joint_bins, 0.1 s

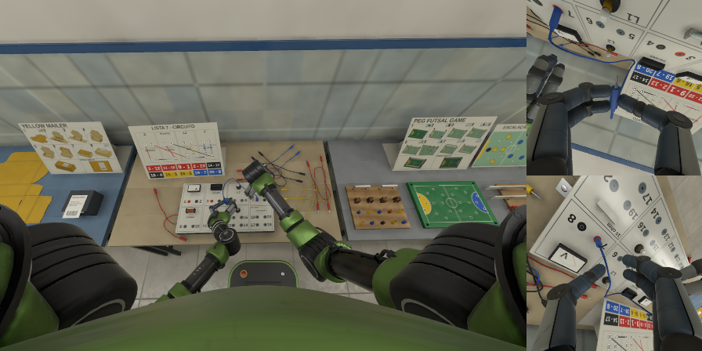R joints -34 9 82 -22 -78 -103, 470 47 133, -13 27 -95, -77 58 27, 23, tips 0 -21 146, 12 20 146, -12 19 147. L joints -34 -27 97 -66 -66 5, 425 169 143, 90 -10 -43, -1 97 -25, 6, tips 0 12 128, 12 -11 130, -12 -11 130. Torso joints 816. Base. Head 0 62. Camera 95 0 1004, 47 0 -88, 0 -100 0

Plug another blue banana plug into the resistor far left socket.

126 140 118 131 109 132 47 128 128 128 128 128 128 128 128 128 119 131 127 130 121 127 0 128 128 128 128 128 128 128 128 128 128 128 128 128 128 128
